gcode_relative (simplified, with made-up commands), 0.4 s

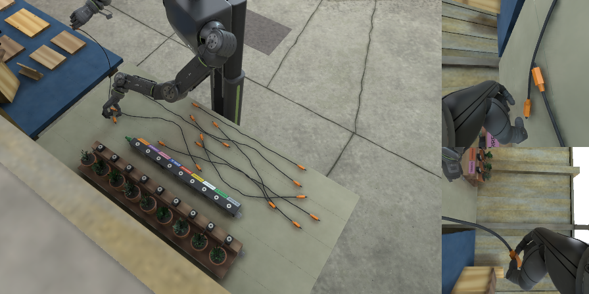R 487 -386 325, 75 -32 -58, 58 74 34, 3, tips 14 28 90, 15 49 92, 5 38 53, -8 37 47, -18 35 43. L 537 -56 27, 23 60 -76, -93 36 0, 15, tips 14 -20 91, 14 -59 91, 5 -37 63, -8 -34 55, -18 -32 50. Base. Camera 614 990 1314, -28 -41 -87, -82 57 0

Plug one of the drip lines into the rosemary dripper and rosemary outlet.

T1 G91 G1 X0.0 Y0.0 Z0.0 A0.0 B0.0 C0.0 S0.0
T2 G91 G1 X0.1 Y-0.3 Z-19.9 A-0.2 B-0.3 C0.0 S14.9
